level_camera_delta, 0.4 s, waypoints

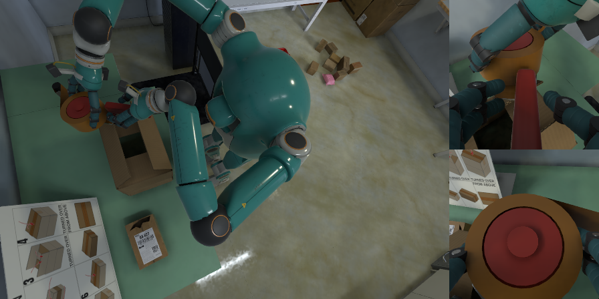R -283 600 311, -30 85 -44, -60 20 78, 99, tips 0 -59 146, 12 57 147, -12 57 147. L -189 584 314, -75 65 14, 20 2 98, 41, tips 0 30 146, 12 -29 147, -12 -29 146. Base. Camera 931, 19 92 33, 98 -21 0

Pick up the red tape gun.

R501499500500500500485t500531499i500473499m500473499 L500500501500500500491t500495500i500505500m500505500 B500500500
